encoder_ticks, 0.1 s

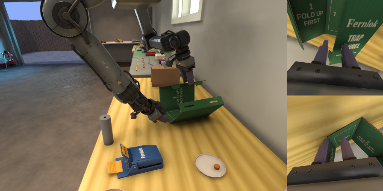R joints -57 10 -13 96 -4 9 17, 100 -140 44, 68 33 -66, -9 93 37, 30. L joints 18 11 -86 108 15 -97 77, 248 -77 197, 29 0 -96, -10 99 -3, 36. Torso joints 753. Base. Camera -129 -748 447, 19 89 -40, 98 -22 -3
1401,2157,1897,3136,2003,2152,2243,30,2255,2174,1070,3276,2223,944,2921,36,753,0,0,2048

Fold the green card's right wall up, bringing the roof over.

1419,2216,1935,3112,1909,2210,2365,30,2254,2174,1070,3275,2224,946,2921,36,753,0,0,2048
